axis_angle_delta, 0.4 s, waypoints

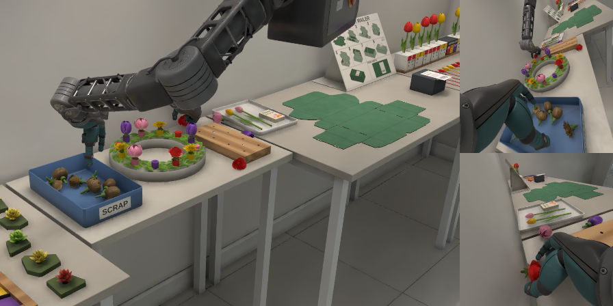R 513 -238 26, 51 -37 -77, -75 -63 -19, 35, tips 15 12 125, 15 81 126, 6 44 74, -10 41 66. L 418 398 166, 0 -1 -100, -32 95 -1, 48, tips 15 -4 124, 15 -89 125, 6 -44 74, -10 -41 66. Base. Camera -508 1560 866, 38 -82 -43, -90 -44 4

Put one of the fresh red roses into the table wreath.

right position: 0.0 -0.1 0.0; rotation: 0.66 -0.68 0.33 0.1; gripper: 1.8; thumb: 0.0 1.2 0.0; index: 0.0 -1.2 0.0; middle: 0.0 0.0 0.0; ring: 0.0 0.0 0.0
left position: 0.0 0.0 0.1; gripper: 4.8; thumb: 0.0 0.0 0.0; index: 0.0 -0.1 0.1; middle: 0.0 0.0 0.0; ring: 0.0 0.0 0.0
base: 0.0 0.0 0.0
